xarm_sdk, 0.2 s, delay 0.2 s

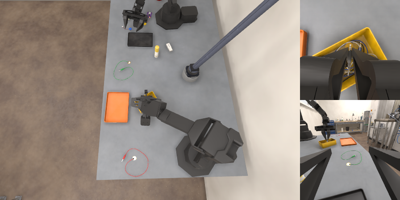R 340 -262 144, 34 94 -6, 94 -34 4, 66. L 292 148 52, -6 -47 -88, -99 14 -1, 6. Camera 316 414 847, -5 -31 -95, -99 11 2
right.set_servo_cartesian([340.2, -262.3, 144.4, 147.5, -85.9, 102.7])
right.set_gripper_position(850)
left.set_servo_cartesian([291.8, 147.8, 51.7, -179.5, -28.1, -98.5])
left.set_gripper_position(82)

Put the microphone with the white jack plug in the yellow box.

right.set_servo_cartesian([340.3, -262.4, 144.3, 148.1, -85.7, 102.1])
left.set_servo_cartesian([291.7, 151.8, 23.0, -180.2, -25.8, -98.3])
left.set_gripper_position(26)
